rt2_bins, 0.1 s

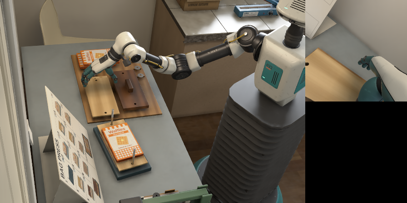R 605 -498 88, 0 -1 -100, 91 -41 0, 96, tips 15 -21 118, 21 115 119, 4 115 120, -13 116 116, -28 110 98. Base. Camera 1440 605 1251, -55 -51 -67, -75 65 12

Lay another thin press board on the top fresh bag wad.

0 130 131 125 129 128 128 0 128 128 128 128 128 128 128 128 128 128 128 128 128 128 128 128 128 128
